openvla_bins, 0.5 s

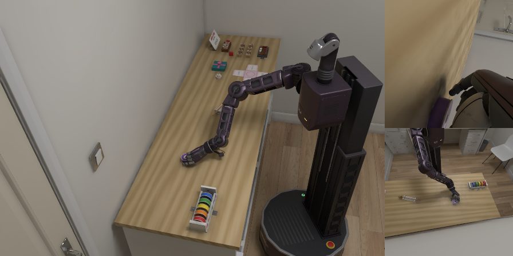R -19 157 1979, -66 15 74, -55 59 -60, 49, tips 12 -3 105, 13 82 106, 6 36 62, -8 34 55, -18 33 50. Base. Camera 2271, -7 -74 -67

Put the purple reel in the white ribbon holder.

128 129 128 128 128 128 105 128 137 128 127 118 128 128 128 128 128 128 128 128 128 128 128 128 128
